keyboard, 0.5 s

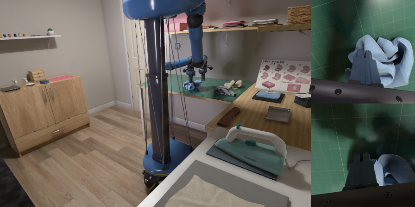R 474 491 1903, 3 100 4, -53 5 -85, 3. L 331 491 1849, 0 100 5, -41 -5 91, 2. Base. Camera 1380, -2 36 93, 100 6 0

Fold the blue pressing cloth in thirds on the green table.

R> d4 r49 s10 i7 e4 l5 z3 L> a14 r50 w40 i8 e17 j1 x2
